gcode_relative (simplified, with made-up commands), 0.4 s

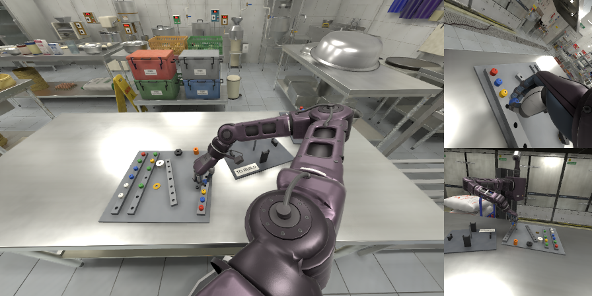R 340 -274 62, 1 4 -100, 40 92 5, 8, tips 13 29 104, 20 48 105, 6 51 105, -9 36 47, -18 35 43. Base. Head -52 44. Camera 100 -68 531, 44 -56 -70, -79 -61 0

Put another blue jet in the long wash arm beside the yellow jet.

G91 G1 X0.9 Y-0.9 Z-9.3 A0.0 B0.0 C0.0 S0.0
